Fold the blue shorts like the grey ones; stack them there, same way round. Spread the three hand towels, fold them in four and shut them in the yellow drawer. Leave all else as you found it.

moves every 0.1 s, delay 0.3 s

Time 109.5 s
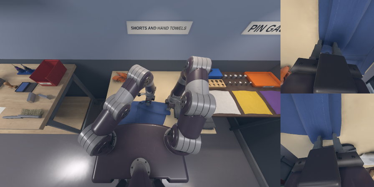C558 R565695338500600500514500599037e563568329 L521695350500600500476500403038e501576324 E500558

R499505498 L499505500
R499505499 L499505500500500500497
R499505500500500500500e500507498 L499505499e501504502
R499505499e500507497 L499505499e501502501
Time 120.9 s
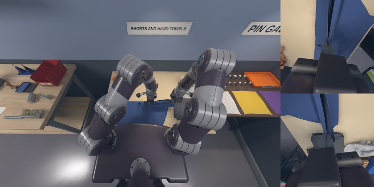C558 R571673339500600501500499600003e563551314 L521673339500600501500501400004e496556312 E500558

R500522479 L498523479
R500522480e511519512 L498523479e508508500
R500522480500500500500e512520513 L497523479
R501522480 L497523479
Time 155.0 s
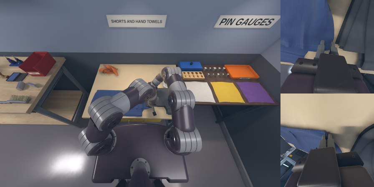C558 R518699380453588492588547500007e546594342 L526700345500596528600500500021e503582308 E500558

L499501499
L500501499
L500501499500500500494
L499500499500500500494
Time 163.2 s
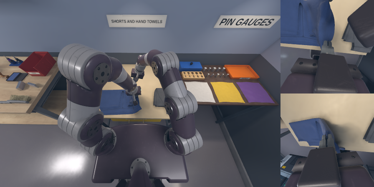C558 R490655380472596503596528500007e527561325 L494650345511595530599489499003e471536295 E500558

L500499500
hold
hold
hold
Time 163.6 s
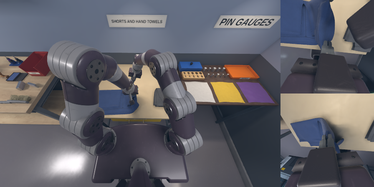C558 R487653380474596504596526500007e525560324 L490648345512595530599488499003e469534295 E500558

hold
R501499499 L501499498
L502499498
hold
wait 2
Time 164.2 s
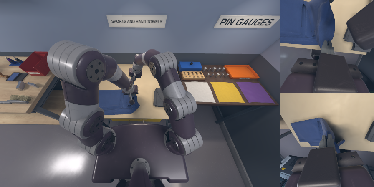C558 R487654380473596504596527500007e525560324 L490648345512595530599488499003e469534295 E500558

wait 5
B500503500
B500513500
B500527500
B500541499
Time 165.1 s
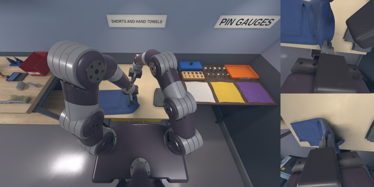C558 R487654380473596504596527500007e525560324 L491648345512595530599488499003e469534294 E500558

R494499499 B500552499
B500559499
B500563499
B500563499
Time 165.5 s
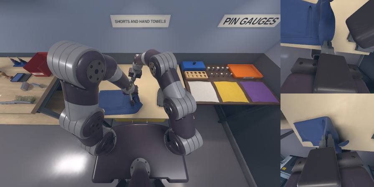C558 R486654380473596504596527500007e525560324 L490648345512595530599488499003e469534294 E500558

B500558500
B501551500
B501541500
B500528499
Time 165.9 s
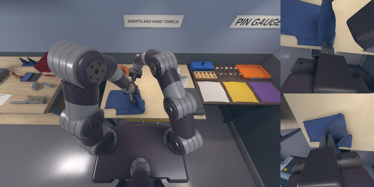C558 R487654380474596504596526500007e529560324 L491648345512595530599488499003e472534294 E500558

B499513500
hold
hold
hold
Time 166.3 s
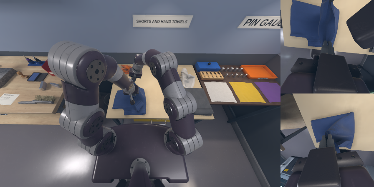C558 R488654380474596503597526500007e528560324 L492648345512595529599487499003e472534294 E500558

hold
hold
hold
hold
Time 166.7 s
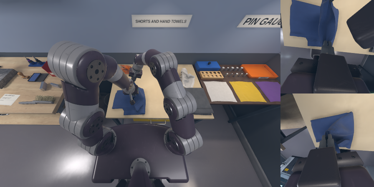C558 R487653380473596504596527500007e524560324 L490648345512595530599488499003e468534295 E500558

hold
hold
hold
hold
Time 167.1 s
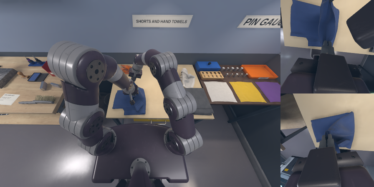C558 R487653380473596504596527500007e525560324 L491648345512595530599488499003e469534294 E500558

hold
hold
hold
hold
hold
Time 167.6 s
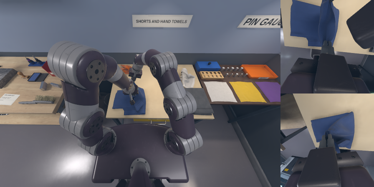C558 R487654380473596504596527500007e525560324 L491648345512595530599488499003e469534294 E500558

hold
R496502499501500499500 L495502499500500499500
R491506499501500497500e496502500 L488505499500500498500e493503502
R487509500501500495500e487510502 L481508499500499497500e494503502
R485511500501500495500e492507502 L477510499501499497500e483517489
R484512500502500494500 L474514500501500497500
R484515498502500494500 L472518498501500496500
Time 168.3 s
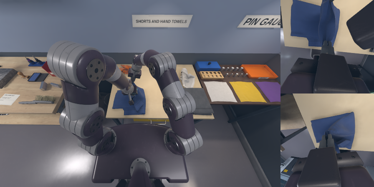C558 R485654380475597504597525500007e523561324 L488649345513595529599487499003e467534295 E500558

R483513499503501494500 L474519495500500496500
R485514500502501494500e490510500 L477517496500500497500e488519496
R486514501502500495500 L478518498500499497500e490515504
R486515501502500496500e491513501 L479518499500499497500e490514508
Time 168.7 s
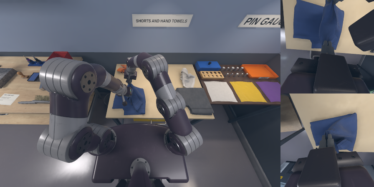C558 R479660381483598506599517500007e516565325 L479654345518593531598481500003e461542289 E500558

R486516499502500497500 L479520498500500498500e490516508
R485513500502500498500 L480518498501500498500
R486516498502500498500 L480521497e489516510
R487515500502500498500 L480519499501500499500
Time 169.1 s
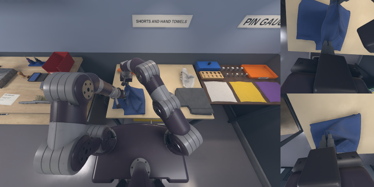C558 R473667381491599509600509500007e510573326 L470662345524592531597475500003e456551289 E500558

R488517500502500498500 L482522499500500498500e487517515
R489517500502500499500 L483522499
R490517500502500499500 L485522499501500499500
R492517499502500499500 L486522499501500499500e486519514
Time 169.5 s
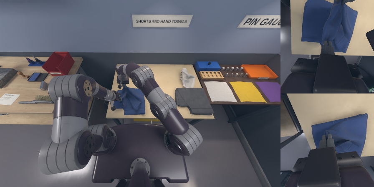C558 R466673381494599511600506500007e505581327 L461670345527591532596472500003e451557293 E500558

R493519499501500498500 L487524498501499498500
R494521499 L487525499e485519517
R494522499500500499500 L489525499501499499500
R495521500501500499500 L490525499501500499500
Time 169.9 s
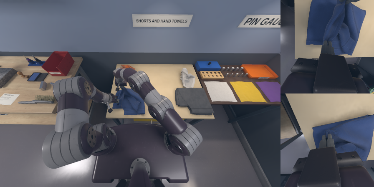C558 R462681381497599513600503500007e501589326 L455680345530590532595469500003e446565298 E500558

R497519499 L492522498e488521510
R498515499501500499500 L495517498501500500500
R500508499 L498510499
R501503499
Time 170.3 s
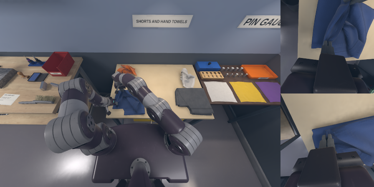C558 R459691381499599514600501500007e499601326 L449691345532589533594466500003e440575303 E500558

Le498500503
hold
hold
R501499499
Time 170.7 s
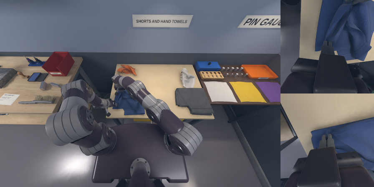C558 R458695382500599514600500500007e498606326 L448696345532588534594466500003e438579306 E500558

hold
hold
L501498499
R501498500
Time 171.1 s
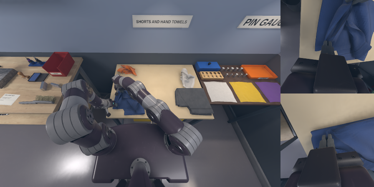C558 R458696382500599514600500500007e498607326 L448697345532588534594466500003e437579306 E500558

hold
hold
hold
R499499498500500500540 L498499499500500500540
R496499498500500500540 L495499499500500500540
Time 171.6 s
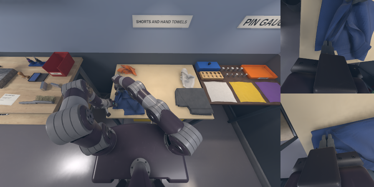C558 R458696382500599514600500500007e498607326 L448697345532588534594466500003e437579306 E500558

R497499499500500500536 L496499499500500500540
R499499499 L499499499500500500513
hold
hold
hold
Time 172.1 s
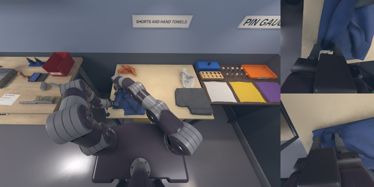C558 R457696382500599514600500500054e498609326 L446697345532588534594466500054e436579306 E500558

R501499499
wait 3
R499487499 L499488499499500502500
R497476499 L497476499498500503500
R498467498 L495469500497500505500
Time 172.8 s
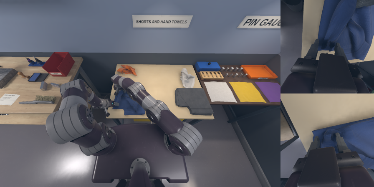C558 R457696382500599514600500500055e498609326 L446697345532588534594466500055e436579306 E500558

R503467497499500500500 L494470500497501506500
R512469498 L493474502496501506500
R522476498498500500497 L492481504496501505497
R533479497498500500500 L491486507496501504500
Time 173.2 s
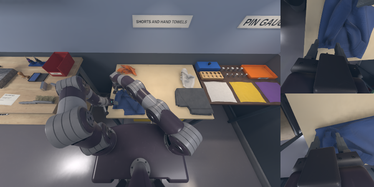C558 R456688382500599514600500500055e497602325 L445689345528590532595470500055e438571305 E500558

R543481496498500500500 L491488508496501504500
R550484494498500499500 L492489509496501504500
R554486494498500499500 L492490509496501504500
R555489494498500499500 L493491508496501504500
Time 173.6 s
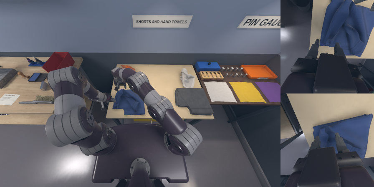C558 R464677381499599512600501500052e502586326 L441681347522594526597477500052e438562308 E500558

R554492494498500500500 L495493508496500504500
R551496494498500500500 L496493507497500504500
R548498494497500499500 L497494505497500504500
R546500493 L498494504498500504500
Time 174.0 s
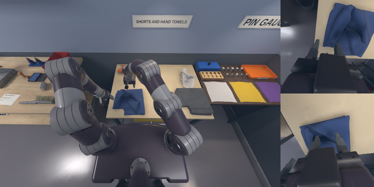C558 R485671379499599510600500500052e513570326 L437677351517596520598482500052e437557314 E500558

R545500494498500499500 L498494504498500504500
R545500494498501499500 L499493504498501503500
R545499494498501499500 L499494504498501503500
R545499494498500500500 L499494503498500503500
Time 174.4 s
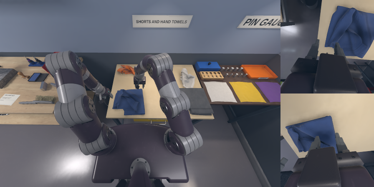C558 R504670376499600508600501501052e524563327 L435675354512598516599488501052e438554317 E500558

R545500494497500500500 L499495503498500503500
R545500494 L499495503497500503500
R546500493498500499500 L499496502497500503500
R546499494498500499500 L499497502498500503500
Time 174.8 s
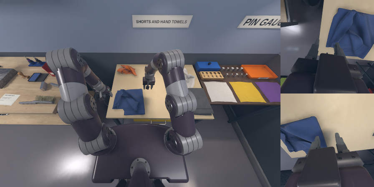C558 R523670374499600505600501500052e534559327 L434672356507599513600493500052e439552319 E500558

R545499494498500499500 L500497501498500503500
R538499494 L500498501498500503500
R529499495499500499500
R516499497
